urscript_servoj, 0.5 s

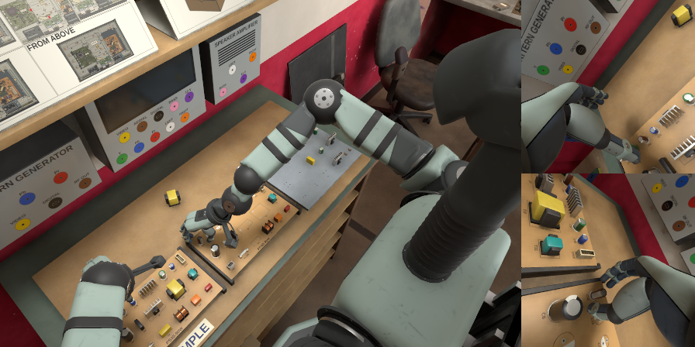R joints 107 0 50 95 28 19 -34, 500 80 55, 2 2 -100, 80 60 3, 36, tips 13 15 104, 20 63 105, 5 63 105, -9 35 51. L joints 137 57 35 116 45 14 -39, 508 302 156, 0 0 -100, -100 0 0, 81, tips 13 10 103, 18 -89 104, 3 -89 105, -11 -90 102. Torso joints 708. Base. Camera 93 338 904, 40 -49 -78, -75 -66 3
servoj([1.8675, 0.0018, 0.8782, 1.6568, 0.4936, 0.3286, -0.5915]) # right
rq_move(142) # right
set_thumb([0.013, 0.015, 0.104]) # right
set_index([0.020, 0.063, 0.105]) # right
set_middle([0.005, 0.063, 0.105]) # right
set_ring([-0.009, 0.035, 0.051]) # right
servoj([2.3877, 0.9916, 0.6128, 2.0303, 0.7802, 0.2428, -0.6807]) # left
rq_move(0) # left
set_thumb([0.013, 0.010, 0.103]) # left
set_index([0.018, -0.089, 0.104]) # left
set_middle([0.003, -0.089, 0.105]) # left
set_ring([-0.011, -0.090, 0.102]) # left
set_torso([0.708])
set_base([0.000, 0.000, 0.0000])

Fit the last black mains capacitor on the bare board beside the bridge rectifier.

servoj([1.9426, 0.1988, 0.8405, 1.7661, 0.4150, 0.2566, -0.7513]) # right
rq_move(131) # right
set_thumb([0.013, 0.014, 0.104]) # right
set_index([0.019, 0.065, 0.105]) # right
set_middle([0.006, 0.065, 0.105]) # right
set_ring([-0.008, 0.034, 0.055]) # right
servoj([2.3862, 0.9899, 0.6133, 2.0304, 0.7799, 0.2438, -0.6791]) # left
set_base([0.000, 0.000, 0.0002])
